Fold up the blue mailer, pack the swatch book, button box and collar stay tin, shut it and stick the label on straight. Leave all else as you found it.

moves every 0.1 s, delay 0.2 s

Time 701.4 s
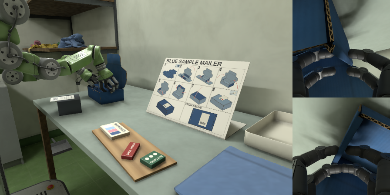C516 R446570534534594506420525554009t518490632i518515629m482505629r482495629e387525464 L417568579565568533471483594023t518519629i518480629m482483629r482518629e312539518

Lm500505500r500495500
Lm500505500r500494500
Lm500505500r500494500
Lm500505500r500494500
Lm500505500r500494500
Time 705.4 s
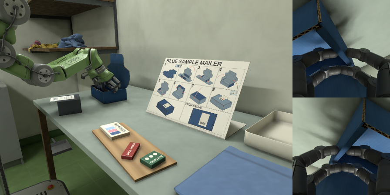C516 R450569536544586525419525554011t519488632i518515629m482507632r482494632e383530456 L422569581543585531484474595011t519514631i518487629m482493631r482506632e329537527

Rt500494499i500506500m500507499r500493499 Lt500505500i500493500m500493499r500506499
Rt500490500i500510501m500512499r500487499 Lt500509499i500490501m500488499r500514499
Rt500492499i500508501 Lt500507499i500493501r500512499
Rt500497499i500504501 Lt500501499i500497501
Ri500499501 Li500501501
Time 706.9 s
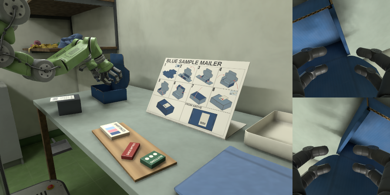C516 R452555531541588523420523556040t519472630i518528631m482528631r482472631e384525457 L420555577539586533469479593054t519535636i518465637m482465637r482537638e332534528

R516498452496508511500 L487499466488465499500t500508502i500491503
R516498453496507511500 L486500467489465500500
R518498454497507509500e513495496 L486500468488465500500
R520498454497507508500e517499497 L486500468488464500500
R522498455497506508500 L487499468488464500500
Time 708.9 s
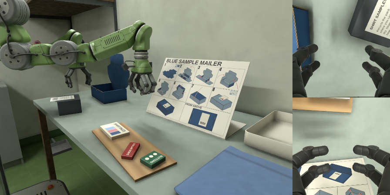C516 R493553454499600499440500580040t519472630i518528631m482528631r482472631e419507446 L400554525500600500422500437088t519552647i518448647m482449646r482552647e329519520

L498499500
L497499500
hold
hold
hold
B500498500
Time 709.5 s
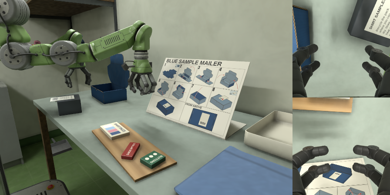C516 R493553454499600499440500580040t519472630i518528631m482528631r482472631e419507446 L400554525500600500422500437088t519552647i518448647m482449646r482552647e328519520

B500493499
B500486498
B499479497
B499471496
B499464495
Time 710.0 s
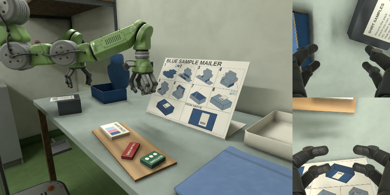C516 R495552451499600499440500580040t519472630i518528631m482528631r482472631e421507443 L402554522500600500422500438088t519552647i518448647m482449646r482552647e330519518

B499459494
B498454493
B498449492
B498445492
B498443492
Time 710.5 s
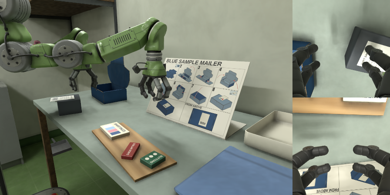C516 R507553429499600499442500581040t519472630i518528631m482528631r482472631e432507425 L416554502500600500420500440088t519552647i518448647m482449646r482552647e343519501

B498440491
B498439491
B498439491
B498440491
B498441491
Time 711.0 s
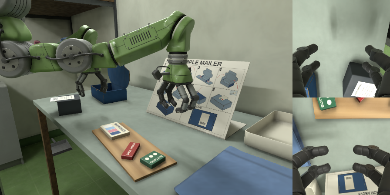C516 R524553396499600499445500583040t519472630i518528631m482528631r482472631e448507395 L436554472500600500418500442088t519552647i518448647m482449646r482552647e362519474

B498444492
B498447492
R498499501 B499452493
B499457494
B499463495
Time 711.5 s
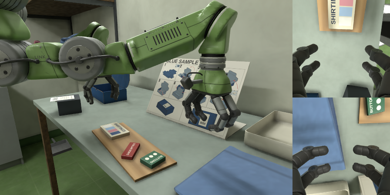C516 R539553364499600499447500585040t519472630i518528631m482528631r482472631e463507365 L453554443500600500417500445088t519552647i518448647m482449646r482552647e380519447

B499468495
B499476496
B499483497
B500490499
hold
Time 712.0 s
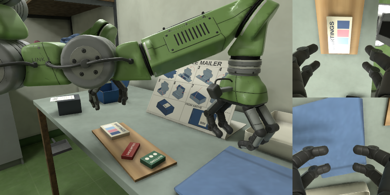C516 R548553345499600500449500586040t519472630i518528631m482528631r482472631e472507347 L463554426500600500416500446088t519552647i518448647m482449646r482552647e390519430

hold
hold
hold
hold
R501499499501500499500 L502512498
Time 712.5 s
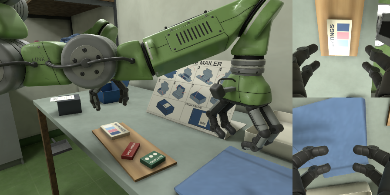C516 R548553345499600499449500586040t519472630i518528631m482528631r482472631e474507344 L464554425500600500416500446088t519552647i518448647m482449646r482552647e392519428

R503499500501501499500 L504524498e502516500
R502499501500501499500 L505527499
L504524499
L502513499
hold
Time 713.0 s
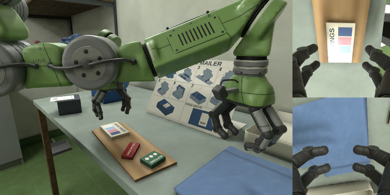C516 R550553344500600500450500586040t519472630i518528631m482528631r482472631e474508344 L466564424499600500416500446088t519552647i518448647m482449646r482552647e393525428

L498500500
L498500500
hold
hold
hold
R498498501
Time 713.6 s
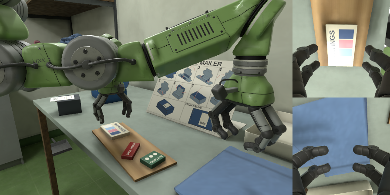C516 R549553344500600500450500586040t519472630i518528631m482528631r482472631e474508344 L466566424500600500416500446088t519552647i518448647m482449646r482552647e393528428

R498498501 L498499501
hold
L499500501
hold
L499505500
L499514500
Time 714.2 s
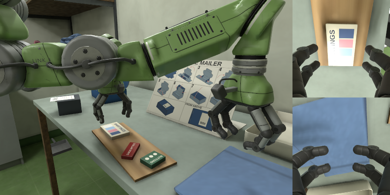C516 R549553345500600500450500586040t519472630i518528631m482528631r482472631e474508344 L466566424500600500416500446088t519552647i518448647m482449646r482552647e393528428

L499520501
L499523501500499499500
L499523501
L499518500
L499511500
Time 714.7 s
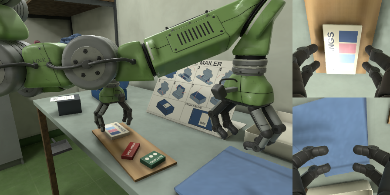C516 R549553345500600500450500586040t519472630i518528631m482528631r482472631e474508344 L466576424500600500416500446088t519552647i518448647m482449646r482552647e392533428

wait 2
Lr500499500
hold
Lt500498500i500502500m500501500r500497500
hold
Lt500495500i500504500m500506500r500495500
Li500504500r500495500
Li500505500m500506500r500495500
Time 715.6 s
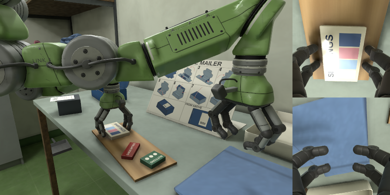C516 R549553345500600500450500586040t519472630i518528631m482528631r482472631e474508344 L467580424500600500416501446086t519551647i518448647m482449646r482551646e391536428

Lt500498500i500505500m500506498r500495500
Li500505500m500505496r500495498
Lt500498500i500505499m500506494r500495497
Lt500497499i500505497m500500501r500500501
Lt500496498i500505496m500500502
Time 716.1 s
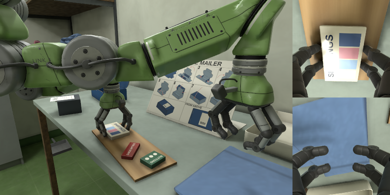C516 R549553345500600500450500586040t519472630i518528631m482528631r482472631e474508344 L467580424500600500416501446077t519547647i518453647m482457645r482546646e391536428

Lt500501500i500504495r500500502
Lt500497500i500506501m500510497r500490498
Lt500492501i500511502m500515496r500484497
Lt500487500i500515502m500517495r500480496
hold
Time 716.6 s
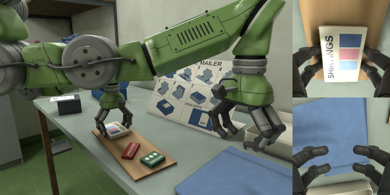C516 R549553345500600500450500586040t519472630i518528631m482528631r482472631e474508344 L466580424500600500416500446073t519546646i518458642m482457644r482546646e392536428

Lt500489499i500515499
Lt500490499m500517497
hold
hold
L498486502500501500500
L498472506500504500500
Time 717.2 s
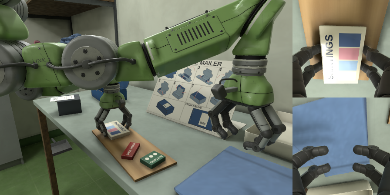C516 R549553345500600500450500586040t519472630i518528631m482528631r482472631e474508344 L466580424500600500416500446070t519544647i518458645m482458643r482544645e391536428

L495468520501515500500
L492470535501527500500
L490473543500532500500
L490475547500534501500
L490478548501532501500
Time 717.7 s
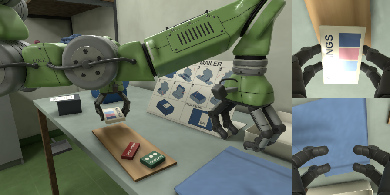C516 R549553345500600500450500586040t519472630i518528631m482528631r482472631e474508344 L464566435501600500404501472070t519544647i518458645m482458643r482544645e390528429

L490482548501528500500
L489489550501522500500
L489495551501517500500
L489498552501515500500
L489498552501514500500
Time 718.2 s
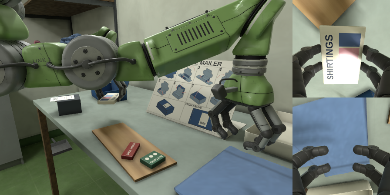C516 R549553345500600500450500586040t519472630i518528631m482528631r482472631e474508344 L458557461501600500403501523070t519544647i518458645m482458643r482544645e389517433

L489499552501514500500
L489498553501514500500
L489498553501514500500
L489498552501514500500
L489498552502514500500
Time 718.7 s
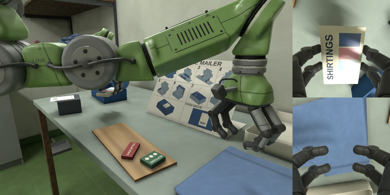C516 R549553345500600500450500586040t519472630i518528631m482528631r482472631e474508344 L451556489500600499412501548070t519544647i518458645m482458643r482544645e392513441

L489498552502514500500
L489498552501514500500
L489498552501514500500
L489498552501514499500
L489498552501514499500
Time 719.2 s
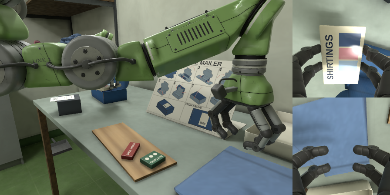C516 R549553345500600500450500586040t519472630i518528631m482528631r482472631e474508344 L444556517500600499428500569070t519544647i518458645m482458643r482544645e398509455

L489499551502512499500
L489500549502510500500
L490502544501506500500
L492504538501503499500
L493510533502501499500
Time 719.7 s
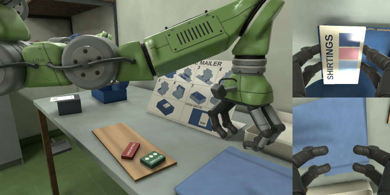C516 R549553345500600500450500586040t519472630i518528631m482528631r482472631e474508344 L438556544499600499445501584070t519544647i518458645m482458643r482544645e402503474

L494517528
L496526516
L498532506
L499534501
L500531499
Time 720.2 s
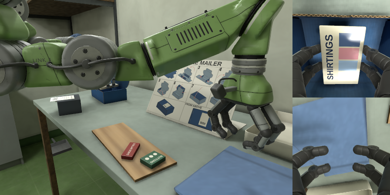C516 R549553345500600500450500586040t519472630i518528631m482528631r482472631e474508344 L435569558500600499447501585070t519544647i518458645m482458643r482544645e403504487

L500524499
L500516500t500492499i500512499m500513498r500487498
L499507500t500497500i500504500m500504500r500495500
Lt500501500i500500501m500500501r500500501
Lt500501500i500499501m500499502r500501502
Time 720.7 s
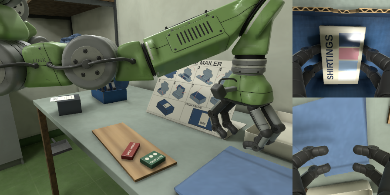C516 R549553345500600500450500586040t519472630i518528631m482528631r482472631e474508344 L435580558500600500446500584070t519544646i518458645m482458643r482544645e403509487

L500499499t500501500i500499501m500499503r500501502
Lt500501500
Lt500502500i500498501m500498502r500502500
Lt500503500i500498500m500498501
Lt500502500i500498500m500496500r500502500
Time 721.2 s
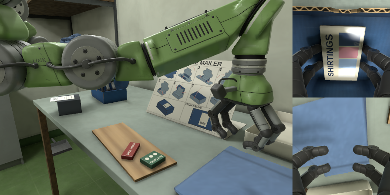C516 R549553345500600500450500586040t519472630i518528631m482528631r482472631e474508344 L435580558500600500446500584076t519547647i518455647m482455646r482547647e403509487

Li500498500
Lt500501500i500497500m500497500r500502500
L499498499t500502500i500496500m500497500r500503500
Lr500502500
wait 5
R499500498 L499499498
hold
hold
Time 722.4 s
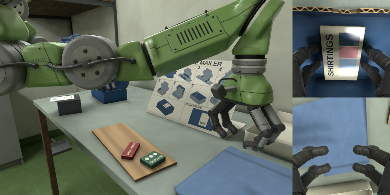C516 R549553345500600500450500586040t519472630i518528631m482528631r482472631e474508344 L435580558500600500446500584084t519550647i518450647m482450646r482550647e403509487

hold
L500489499
L500477499t500497500i500503500m500503500r500497500
L499466498t500495500i500505500m500505500r500495500
L499460496t500492500i500510500m500511500r500490500
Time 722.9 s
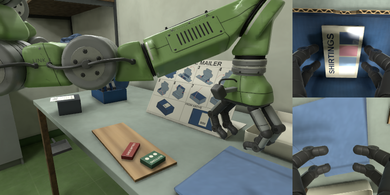C516 R549553345500600500450500586040t519472630i518528631m482528631r482472631e474508344 L435577558500600500446500584084t519550647i518450647m482450646r482550647e403509487

L503462485500503500500t499500500i500501500m500502500r500498500
L508470471499507501500t500501500m500499500r500501500
L513483458499509501500t500503500m500496500r500504500
L515494452499510500500
L516499449499511500500
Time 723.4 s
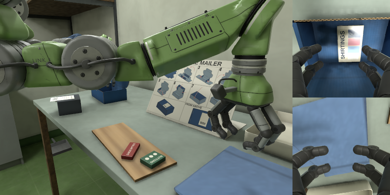C516 R549553345500600500450500586040t519472630i518528631m482528631r482472631e474508344 L439559547500600501454499589077t518547647i518454647m482454646r482546647e403505478

L516499449499511501500
L515500449499512501500
L515500450499512500500
L515500450499511500500
L515500449499511501500
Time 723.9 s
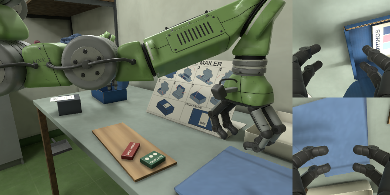C516 R549553344500600500450500586040t519472630i518528631m482528631r482472631e474508344 L448558522500600502471499596078t518547647i518453647m482453646r482547647e402509462

L515500449498511501500
L515499450498511500500
L516499450499512500500
R499499500 L516500449499512500500
L515500449499511500500
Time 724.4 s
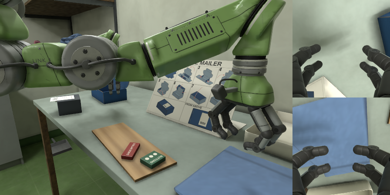C516 R549553344500600500450500586040t519472630i518528631m482528631r482472631e474508344 L457558496500600501492499600078t518547647i518453647m482453646r482547647e399511448

L514500450499511500500
L515499451499511500500
L515499451499511500500
L514499450499511500500
L514499450499511500500
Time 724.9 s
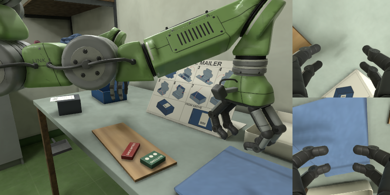C516 R549553344500600500450500586040t519472630i518528631m482528631r482472631e474508344 L468557469500600501513499599078t518547647i518453647m482453646r482547647e398512439

L515499451499511500500
L515499451499511499500
L515499451499511499500
L515499451499511500500
L514499451499511500500
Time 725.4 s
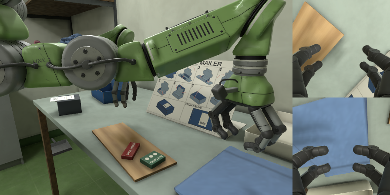C516 R549553344500600500450500586040t519472630i518528631m482528631r482472631e474508344 L477557442500600501533499594078t518547647i518453647m482453646r482547647e402513433

L515499451499511499500
L515502451499511499500
L514506452499509500500
L514508452499508499500
L515508453499508499500
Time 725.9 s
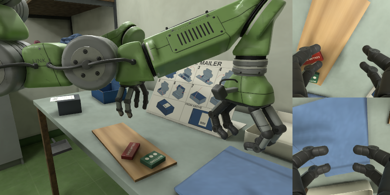C516 R549553344500600500450500586040t519472630i518528631m482528631r482472631e474508344 L487558415499600501552499585078t518547647i518453647m482453646r482547647e412513425

L515508452499508499500
L515509452499508499500
L514509453499508499500
L514508455499508499500
L512507462499507499500
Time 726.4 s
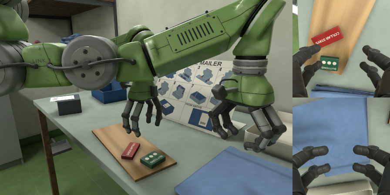C516 R549553344500600500450500586040t519472630i518528631m482528631r482472631e474508344 L497563388499600501565500576078t518547647i518453647m482453646r482547647e424512414

L509505472498505499500
L504502485
L500500496499501498500
hold
hold
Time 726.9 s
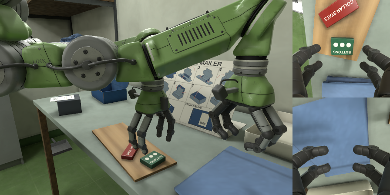C516 R549553344500600500450500586040t519472630i518528631m482528631r482472631e474508344 L503566373499600501571500570078t518547647i518453647m482453646r482547647e432509404

hold
hold
L500500502
hold
hold
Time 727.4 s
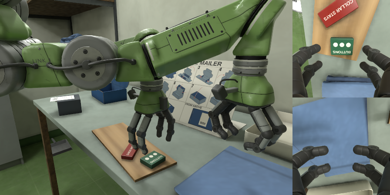C516 R549553344500600500450500586040t519472630i518528631m482528631r482472631e474508344 L503566373500600500572500570078t518547647i518453647m482453646r482547647e432510404

hold
R498499502 L497509500
L497519500
R499498502 L498523499
L499523499499500500500
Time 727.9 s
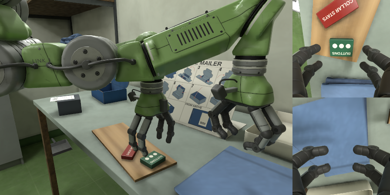C516 R549553345500600500450500586040t519472630i518528631m482528631r482472631e474508344 L502569373500600500571500570078t518547647i518453647m482453646r482547647e432511405

L499520500
L499514500
R498499500 L498507500
hold
L498501501
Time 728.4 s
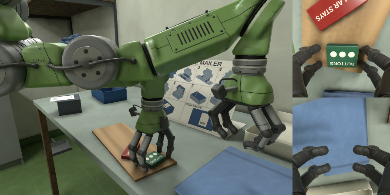C516 R549553345500600500450500586040t519472630i518528631m482528631r482472631e474508344 L503580373500600500572500570078t518547647i518453647m482453646r482547646e432515405

hold
hold
hold
R499499501
hold
R498499501 Li500499500r500499501
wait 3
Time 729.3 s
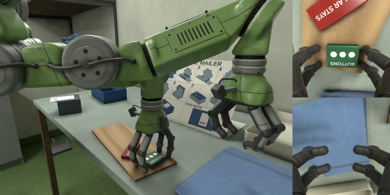C516 R549553345500600500450500586040t519472630i518528631m482528631r482472631e474508344 L502580373500600500572500570078t518547647i518453646m482453646r482547646e432516405

Lt500498500i500503500m500503500r500497500
Lt500494500i500509500m500509500r500492500
Lt500490499i500515499m500514499r500486499
Lt500488499i500517498m500517498r500482498
Lt500490499i500514498m500513497r500484498
Lt500493499m500509497
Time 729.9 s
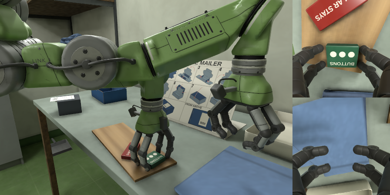C516 R549553345500600500450500586040t519472630i518528631m482528631r482472631e474508344 L503580373500600500571500570061t518540646i518462646m482463646r482540646e431516405

hold
hold
hold
L497486502500499500500
L495472507500497501500
L492469524500489500500
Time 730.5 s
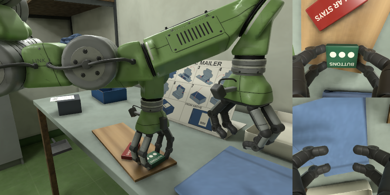C516 R549553345500600500450500586040t519472630i518528631m482528631r482472631e474508344 L503580373500600500571500570055t518537646i518465645m482466645r482537646e431516405

L486475541500481500500
L483478548500478501500
L483479549501477501500
L483480550501476501500
R499499500e501499500 L483482549501477501500e486504521
